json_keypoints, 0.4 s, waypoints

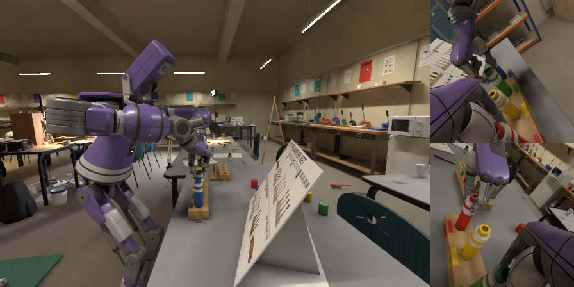R 455 -191 949, 0 1 -100, 55 83 1, 16, tips 15 24 124, 15 65 125, 6 45 63, -10 42 56. L 415 -38 948, 4 -1 -100, -31 95 -2, 13, tips 15 -27 124, 16 -66 125, 7 -45 63, -10 -43 56. Base. Camera 642 -903 1181, -17 97 -15, 99 17 -1
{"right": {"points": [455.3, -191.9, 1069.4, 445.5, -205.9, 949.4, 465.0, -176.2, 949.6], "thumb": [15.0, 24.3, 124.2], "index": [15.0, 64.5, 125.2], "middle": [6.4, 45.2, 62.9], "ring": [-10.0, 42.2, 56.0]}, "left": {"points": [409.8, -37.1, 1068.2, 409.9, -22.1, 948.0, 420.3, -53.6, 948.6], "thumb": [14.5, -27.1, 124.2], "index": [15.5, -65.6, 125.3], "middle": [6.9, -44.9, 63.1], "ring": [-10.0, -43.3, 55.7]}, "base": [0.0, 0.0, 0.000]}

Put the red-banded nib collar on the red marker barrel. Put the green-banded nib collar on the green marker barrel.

{"right": {"points": [456.3, -192.2, 1067.8, 446.5, -197.3, 947.9, 464.1, -186.7, 947.8], "thumb": [16.9, 41.8, 119.6], "index": [17.4, 46.9, 119.5], "ring": [-10.0, 41.4, 56.7]}, "left": {"points": [412.8, -34.6, 1067.7, 417.8, -24.9, 947.7, 414.4, -44.9, 947.7], "thumb": [16.5, -44.1, 120.2], "index": [17.3, -49.2, 120.1], "middle": [6.9, -44.4, 63.5], "ring": [-10.0, -42.9, 55.7]}, "base": [-0.1, 0.0, 0.000]}
